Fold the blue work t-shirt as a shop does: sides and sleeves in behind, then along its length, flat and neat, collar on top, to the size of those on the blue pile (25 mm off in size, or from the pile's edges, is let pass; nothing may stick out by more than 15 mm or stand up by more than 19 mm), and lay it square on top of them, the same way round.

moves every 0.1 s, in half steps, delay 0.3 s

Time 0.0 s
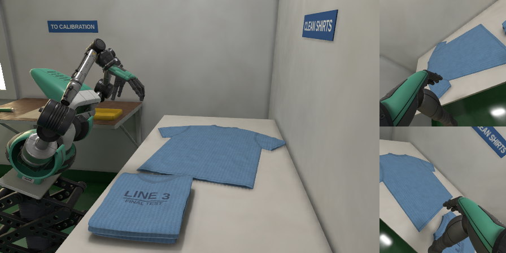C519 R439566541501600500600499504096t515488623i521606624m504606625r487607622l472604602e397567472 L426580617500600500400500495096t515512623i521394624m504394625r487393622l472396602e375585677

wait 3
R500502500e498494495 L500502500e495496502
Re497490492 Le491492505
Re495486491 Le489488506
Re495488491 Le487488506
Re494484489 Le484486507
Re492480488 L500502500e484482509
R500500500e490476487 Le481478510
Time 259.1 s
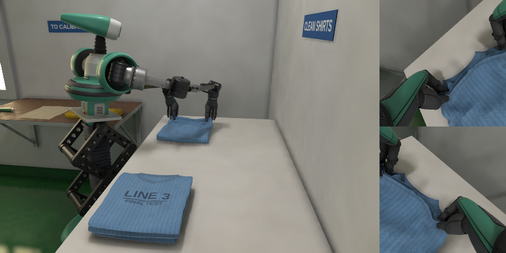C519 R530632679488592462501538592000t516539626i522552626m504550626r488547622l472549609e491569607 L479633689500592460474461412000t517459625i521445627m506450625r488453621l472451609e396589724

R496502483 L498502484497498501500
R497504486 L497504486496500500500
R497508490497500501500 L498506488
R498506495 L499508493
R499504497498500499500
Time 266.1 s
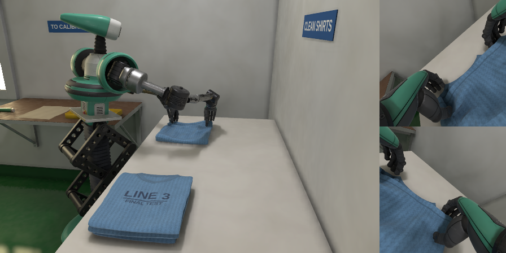C519 R529636675495600503502497600047t515516624i521578625m504578625r488578622l473580610e489576580 L479637684506600501473503404048t515485624i521422625m504422626r488422622l472420609e405587715

L502498501
R499498504 L501498503
hold
R499498502
hold
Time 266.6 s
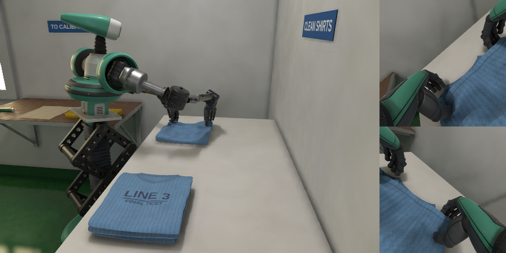C519 R529636676494600503502497600047t515516624i521578625m504578625r488578622l473580610e489576580 L479636685506600501473503404048t515485624i521422625m504422626r488422622l472420609e405587715

L500500500
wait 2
R499498502502500501500 L500500500498500499500
R499494502 L499502502496500500500
R500492504503500499500 L499504502496500500500
R501492507503500499500 L499504502494500500500
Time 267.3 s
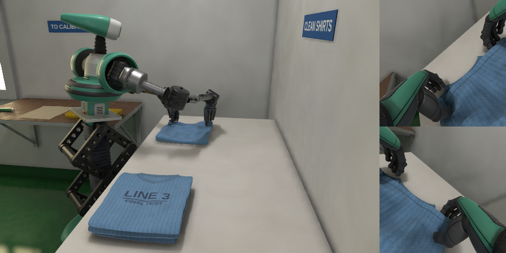C519 R528635676494600503502497600047t515516624i521578625m504578625r488578622l473580610e489576581 L480636685506600501473502404048t515485624i521422625m504422626r488422622l472420609e405587716

R503496510504500500500 L501506503491500501500
R504498512504500500500 L501506503491500501500
R504502512504500500500 L499506502491500501500
R504504510504500500500 L500506500491500501500
R503506508 L499506502493500501500
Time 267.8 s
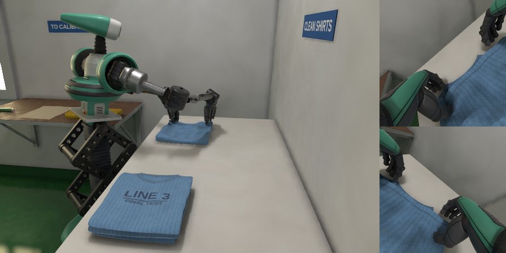C519 R529634678495600506502494600047t515516624i521578625m504578625r488578622l473580610e489576581 L480638686505600494473496404048t515485624i521422625m504422626r488422622l472420609e403588717

R501506507503500499500 L499506502493500501500
R500506504503500499500 L499506502493500501500
R500506500503500499500 Lt500499501
R500504500 L500502500498500499500
hold
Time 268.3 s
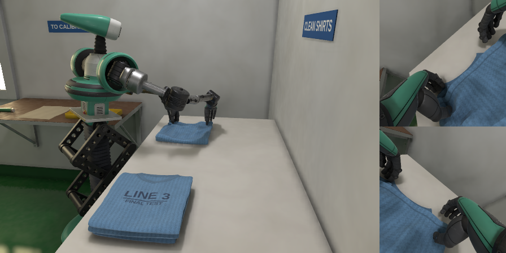C519 R530636681495599509502491600047t515516624i521578625m504578625r488578622l473580610e489578583 L480640686504599487473489404048t515485624i521422625m504422626r488422622l472420609e401589718

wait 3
L500502500
L500504500
L499506497t500501499
L499506497
hold
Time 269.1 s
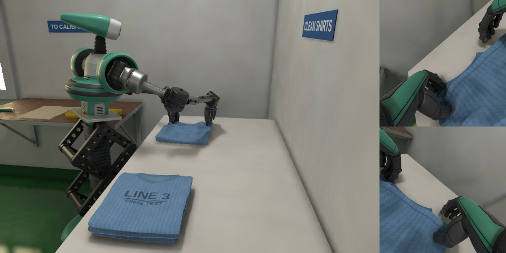C519 R530636681495599510502490599047t515516624i521578625m504578625r488578622l473580610e488578583 L480640686505599486473488404046t515484625i521422625m504422626r488422622l472420609e401589718

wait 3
Li501500500
hold
hold
Lt500500501m501500500
hold
hold
R501500498
R499502497
R498504495
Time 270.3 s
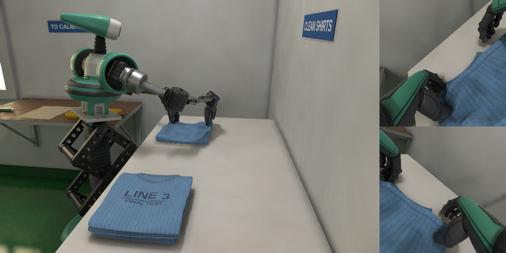C519 R530636681495599510502490599047t515516624i521578625m504578625r488578622l473580610e488578583 L480640686505599487473488404046t515484625i521422625m505422625r488422622l472420609e401590718

R499502493 Lt500501500m499500500
R499502491497500501500 Li499500500
R499500491
R497500490
R497500490497500501500
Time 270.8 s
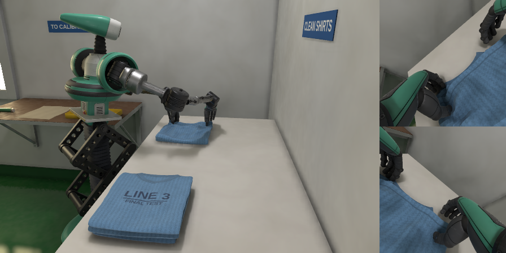C519 R529637679495599509502491600047t515516624i521578625m504578625r488578622l473580610e488578582 L480640686505599487473488404046t515484625i521422625m504422625r488422622l472420609e401590718

R498500488 Lt500501499
R499500491
R499500493
R500500496498498499500
Lt501501500
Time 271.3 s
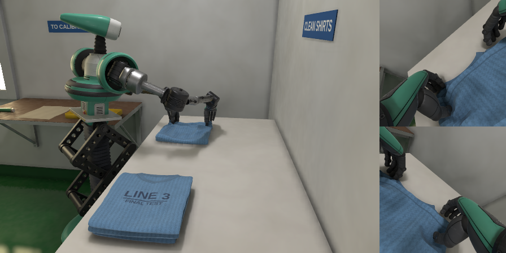C519 R529637676495600508502492600047t515516624i521578625m504578625r488578622l473580610e488578580 L480640686505599486473488404047t515484624i521422625m504423625r488422622l472420609e401590718

Lm501499500
Lt501501501
Li500500501
Lt500500501
hold
Rt500497500i500503500m500503500r500503500l500503500
hold
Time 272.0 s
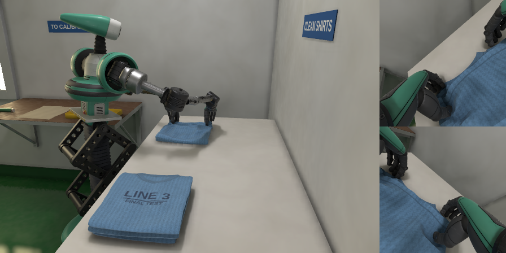C519 R529637676495600507501493600047t515516624i521578625m504578625r488578622l473580610e488578580 L480640686505599487473488404047t515484625i521423626m505422625r488422622l472420609e401590718

R501500498499502502500r500503500 Li501500500m499500500
R500500496 Li501500499
hold
R499502497
R499502497 Lt499500499
R500502496496500500500
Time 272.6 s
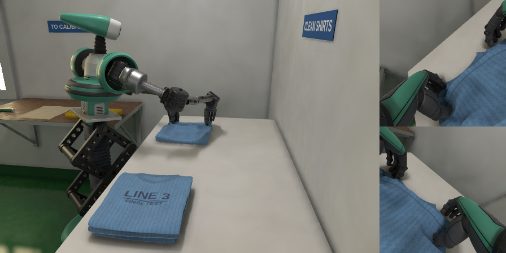C519 R529637675494600506502494600052t515514624i521581625m504581625r488581622l472583610e488577579 L480640686505599487473488404047t515484625i522423625m504422625r488422622l472420609e401590718

R499502497491500501500 Li499499500m501501500
R500502500488500502500
R499504502488500502500e508488518
R501502503488500502500 Li500500501
R501502503488500502500t500499500 Lt500501501
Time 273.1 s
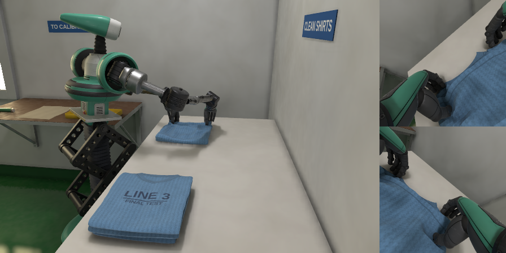C519 R529638674493600501502499600052t515514624i521581625m504581625r488581622l472583610e489577581 L480640686505599487473488404047t515484624i521422625m504422625r488422622l472420609e401590718

R499504502488500502500
R499504502488500502500 Lm499499500
hold
hold
R501500498498500499500
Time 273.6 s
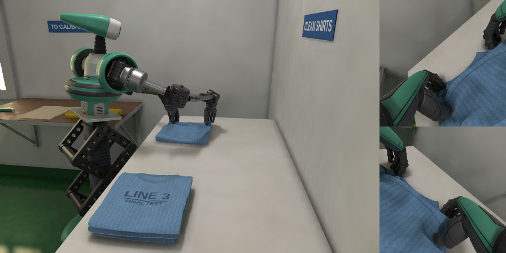C519 R529639675492599491502509600052t515513624i521581625m504581625r488581622l472583610e490575586 L480640686505599487473488404046t515484625i521423626m504423625r488422622l472420609e401590718

hold
Li500499500
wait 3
Li499499500
R500502500 Lt500500499
R500504500 L498506499
R500506500 L498508499
R500506500 Li500499500
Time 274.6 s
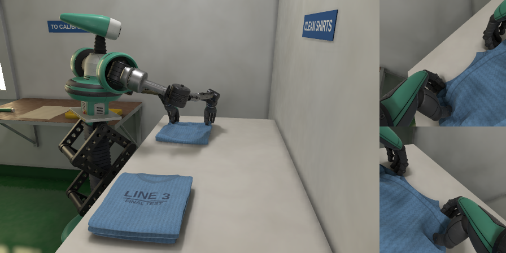C519 R529639675492599489502511599053t515513624i521581625m504581625r488581622l472583610e490575586 L480640686505599487473488404047t515484625i521423625m504422625r488422622l472420609e401590718

R498508499 L498506499
R498508499 Lt500500501
R499508497
L500508500i500499500
Rt499499501i501500501
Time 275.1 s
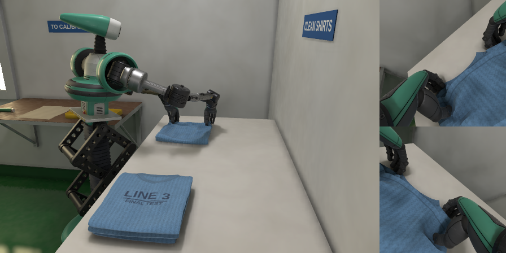C519 R529640675492599490502510599052t515513624i521581625m504580625r488581622l472583610e490575586 L480640686505599487473489404047t515484624i521422625m504422625r488422622l472420609e401590718

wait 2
R499508497t500499500
Lm501500501
Lt500501500
Rm501501501
Rm501502501
Li500498501
Rt500504500i500495500m500496501r500495500l500496500 L499508497t500495500i500504501m500505500r500505500l500505500
R500508496m499495500 L498506495497500503500
R499508491497498503500t500504499i500494499r500495500 L497508492t500495500i500506500m500505500r500505500l500505500
R500508489495500502500t500505500i500493500m500495500r500495500l500497500 L499508493495500502500t500495500i500507500m500505500r500506500l500505500
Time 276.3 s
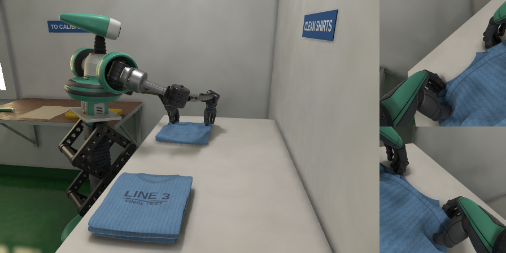C519 R529640675492599490502510599051t515513625i521580626m505580625r488580622l473582610e490575586 L480640686505599487473489404045t515484625i521423626m504423626r488423622l472421609e401590718

R499508491m500496501r500495500l500497500 L499506493i500507500m500505500r500506500l500505500
R499506491496500500500t500504500i500495500m500496500r500494500l500496500 L497506492495500502500t500495500i500506500m500505500r500506500l500505500
R499506491t500505500i500494500m500496501r500494500l500496500 L497506492495500502500t500495500i500507500m500505500r500506500l500505500
R501508492495500502500t500505500i500493500m500495500r500494500l500496500 L497506492493500501500t500495500i500507500m500505500r500506500l500505500
R499508491493500501500t500505500r500494500l500496500 L497506492493500501500t500494500i500507500m500506500r500506500l500505500
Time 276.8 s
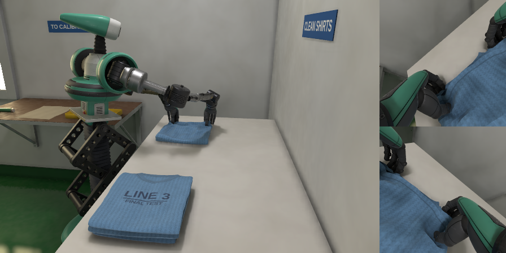C519 R528640673492599488502512599038t515519625i521571626m504572625r488572622l472576610e490575586 L479640684504599484473486405031t515477625i521432626m504431625r488432622l472429609e401590717

R499506491493500501500t500505500i500493500m500495500r500494500l500496500 L499506493493500501500t500494500i500507500m500506500r500506500l500505500
R500506489493500501500t500505500i500493500r500494500l500495500 L499506493492500503500t499494499i500507499m500506499r500506500l500505500
R501506492493500501500t500505499i500493499m500496500r500494500l500495500 L499506493490500503500t499493499i500508499m500506499r500506500l500505500
R501506492493500501500t500506500i500492499m500495500r500494500l500495500 L499506493488500502500t499493499i500507499m500506499r500506499l501505500
R499506491491500501500t500506500i499492499r500494500l500494500 L496506494488500504500i500507500m500505500r500506499l501505500
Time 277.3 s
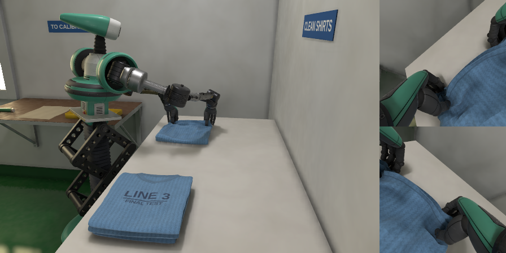C519 R528640671491598484502517599024t515525625i521563626m504565625r488562622l472570610e490574586 L479641682504598478474480406016t516471625i521441626m504439626r488441622l472437609e400591717

R499506491488500502500m500496500r500494499l500494500 L496506494483500504500t500498499i500507499m500505500r500506500l500505500
R501506492486500503500i500492499m500495500r500494499l500494500 L498506495479500504500i500508498m500505500r500505500l500505500
R501508492483500504500t500503499i500492499m500495500r500494500l500494500 L500506496479500504500m500506499r500505500l500505500
R500506494480500503500m500495500r500495500l500494500 L499506497481500503500m500506500l500505500
R500506494477500504500i500492498m500495500r500495500l501494500 L499504497488500502500m500506500l500504500
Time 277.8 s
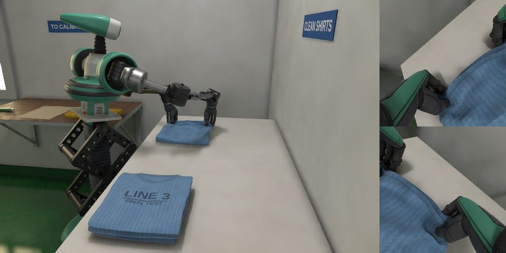C519 R528640670489596476502525597016t515527625i521556626m504560625r487554622l472561610e491574589 L478641681502594466474467409009t515471625i522448626m504446626r488450622l472445609e398592718

R501506496480498503500m500495500l501494500 Lt500490498i499503499m500502499
R501504496484500502500m500496500l500494499 L501504498t502475493i498510496m500504497
R500504496i499497499m500495500 L501506498t503464485i497517492m501507494
R500504496m500495500 Lt504461483i497519491m501509495
R501506496m500495500
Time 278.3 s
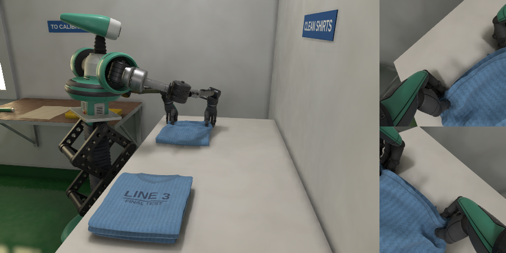C519 R528640668487591460501540592012t515524625i522549625m504553625r487547622l472551610e491572597 L478641680500591458475459412005t515470625i521451625m504450626r488453622l472451609e396593719

Rt501515497i499494498m500499499 Li497519490m500510495
R501506498t502529492i498487495m500496497 L501506498t504462483i496521490m500512495
Rt504541485i497481491m500493495 Lt504462482
Rt505542483i498480490m501492495
Rt505541482m501491495 L498506499t505461482m503511494
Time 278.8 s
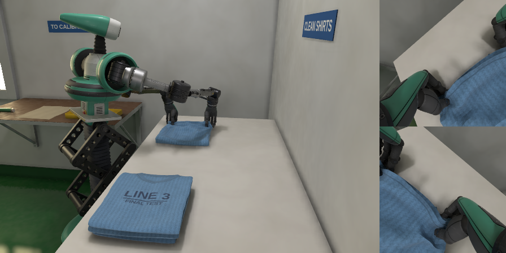C519 R528641668487590459501541591008t515526625i520548625m504550625r487547622l472549609e491572598 L478641680501591458475459412002t515467625i521450625m503450626r488452622l472451609e396593719

Rt505541482m501490495
Rm500489495 Lm502512494
Rt505541482
R501506498
Rt505542482m503489495
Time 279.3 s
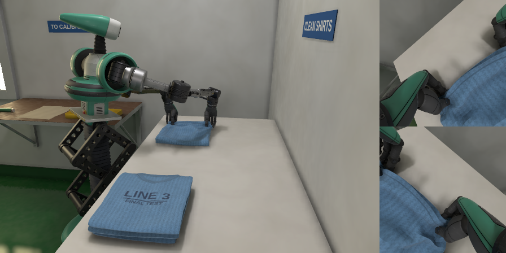C519 R528641668487590459501541591006t515528625i521548625m503550625r487548622l472549609e491572598 L478641680501591458475459412002t516468625i522451625m506451626r488453622l472451609e396594719

hold
hold
hold
hold
hold
hold
Rm503489494
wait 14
R501500498 L500502500
R501494498 L500496500
R501488498 L500488500
R501482498 L500480500
R501476498 L498476499
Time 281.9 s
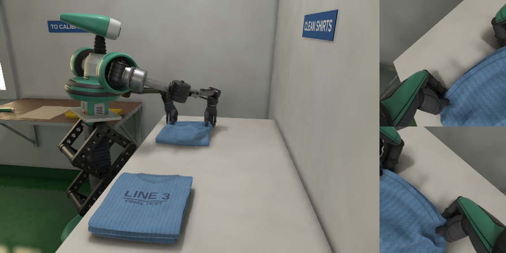C519 R528640668487590459501541591005t515529625i521548625m502550626r487548622l472549609e491572598 L478641680500591458475459412001t515468625i522451625m502452626r488453622l472451609e396593719

R501474498t504535487i498483492m503490495 L498474499
R501472498t502527492i498488495m503493497 L499472497
R499470497t502523493i499489496 L499470497
R499468497 L500470496e508486507
R499470497 L499470497e510480513
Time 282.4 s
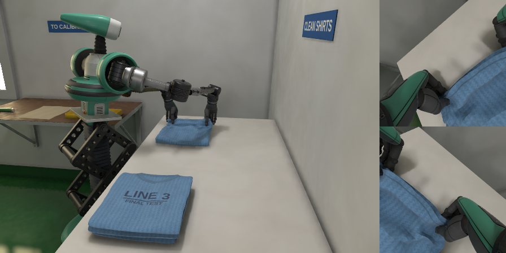C519 R528635667487590459501541591005t515529625i521549625m502550626r487548622l472549609e492570596 L478636680500591458475459412001t516467625i522450625m502451627r488453622l472451609e397592719

R499472497 L499472497e510478513
R500472496 L500472496e509478510
R500474496 L500476496e508478507
R500478496 L500480496e507480509
R500482496 L499482497e505480509
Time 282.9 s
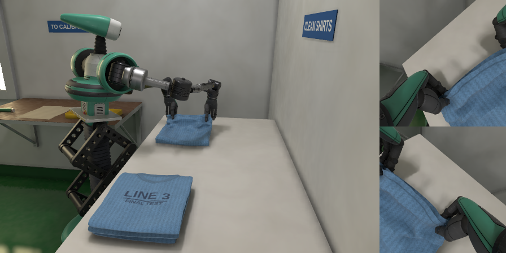C519 R528628667487590459501541591006t515529626i522548625m504551627r487548622l472549609e493567593 L478628679501591458475459412001t516466625i522450626m502451627r488453622l472451609e400587722

R499486497 L499486497e505484509
Le502488505
hold
hold
hold
